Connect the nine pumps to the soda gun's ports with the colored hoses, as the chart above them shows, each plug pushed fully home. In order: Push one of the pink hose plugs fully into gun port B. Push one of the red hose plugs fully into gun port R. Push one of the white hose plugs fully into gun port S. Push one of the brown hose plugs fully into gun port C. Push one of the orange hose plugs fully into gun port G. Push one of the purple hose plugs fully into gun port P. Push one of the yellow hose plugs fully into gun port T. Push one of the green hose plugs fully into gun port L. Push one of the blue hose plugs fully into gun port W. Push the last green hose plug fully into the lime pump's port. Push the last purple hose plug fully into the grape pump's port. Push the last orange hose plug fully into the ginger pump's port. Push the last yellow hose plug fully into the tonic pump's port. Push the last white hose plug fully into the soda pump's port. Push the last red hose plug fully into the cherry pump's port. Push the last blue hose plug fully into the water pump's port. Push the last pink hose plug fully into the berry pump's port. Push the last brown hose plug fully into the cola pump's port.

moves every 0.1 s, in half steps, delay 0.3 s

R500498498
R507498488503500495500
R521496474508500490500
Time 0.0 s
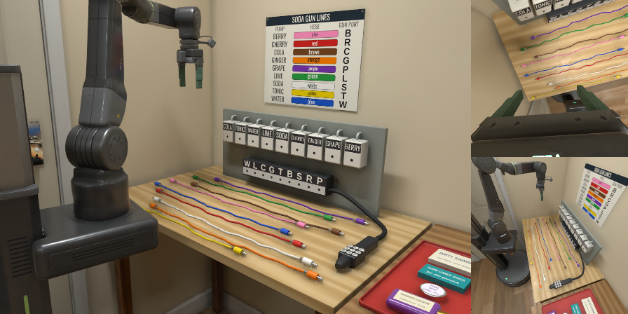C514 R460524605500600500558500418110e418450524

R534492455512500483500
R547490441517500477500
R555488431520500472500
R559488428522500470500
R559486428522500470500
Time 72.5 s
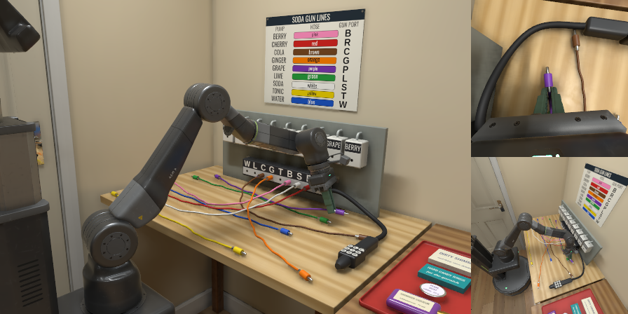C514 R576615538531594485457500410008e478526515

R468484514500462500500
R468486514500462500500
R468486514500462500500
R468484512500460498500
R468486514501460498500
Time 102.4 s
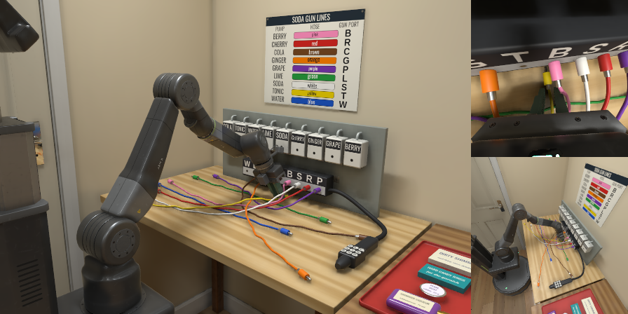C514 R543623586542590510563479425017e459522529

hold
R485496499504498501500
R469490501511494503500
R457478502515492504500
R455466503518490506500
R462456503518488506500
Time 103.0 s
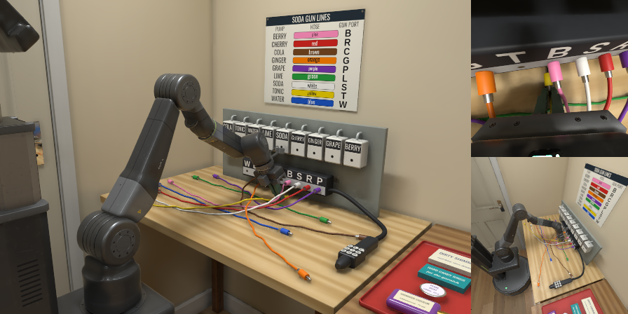C514 R541623586542590513563481425007e457520527

R474452504518490506500
R484458502516492506500
R492468502512494505500
R496482501
hold
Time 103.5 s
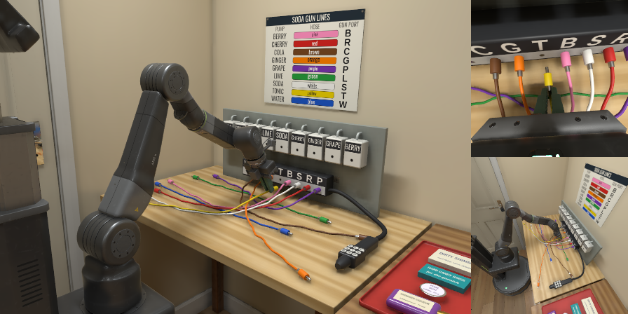C514 R532613588536588531571497429007e451513517

hold
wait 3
R499498496
hold
hold
R500500498
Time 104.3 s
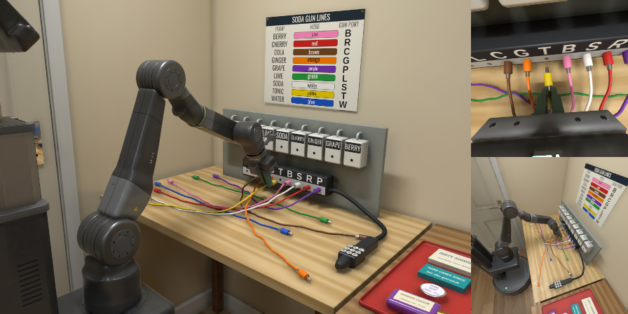C514 R531610588533588535572500431007e450512516

hold
R500498500
R509496510
R515496519
R517498520
R514496517
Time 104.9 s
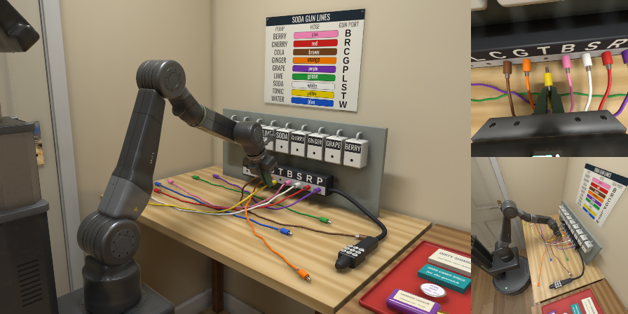C514 R532610589533588535572500431007e451513517

R514498515
R514498515501498498500
R517498519
R520498522503500497500
R523498527
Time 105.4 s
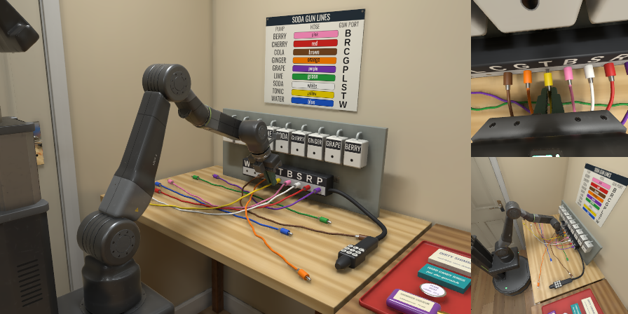C514 R536610593533588534572500431007e454515520

R528498530507500494500
R523502525
hold
hold
hold
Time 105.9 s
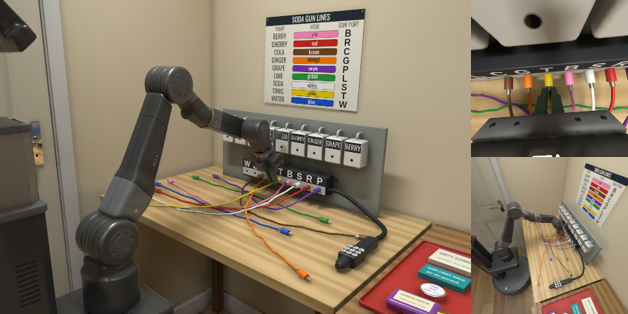C514 R537609594532589534572500431008e455517522

R514504515
R508502508505500495500
R503502503
R500502500501500498515
R500502498
hold
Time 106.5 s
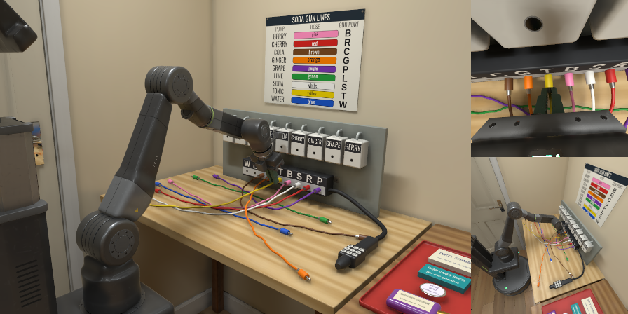C514 R537609595533588534572500431007e455516522

hold
hold
hold
hold
hold
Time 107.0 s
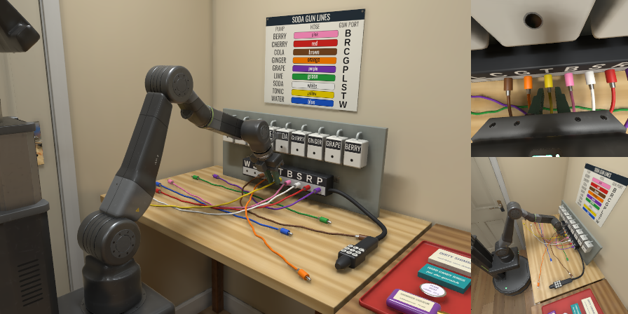C514 R538610595533588535572500431022e455516521

hold
R489484490500494500500
R477468483500488500500
R463452484500478502500
R452450495499470502500
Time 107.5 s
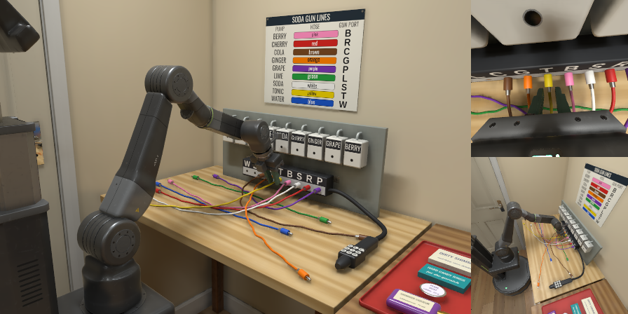C514 R537609594533588535573500432022e454515520

R444460516498466500500
R441476537496464501500
R439492546497462503500
R438504548499462502500
R435510547498464500500
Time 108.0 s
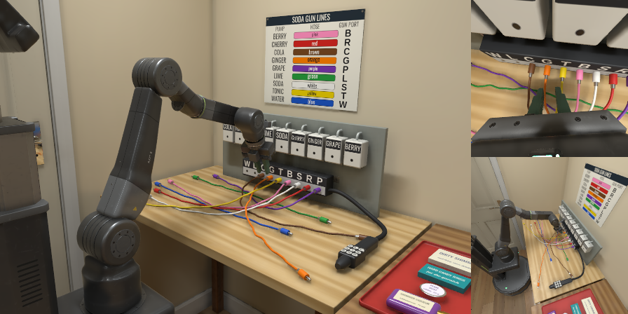C514 R524598596522588541589499454022e447511515

R435512547498464500500
R435514545496462501500
R436516542498462500500
R434516543498464500500
R436516542498464500500
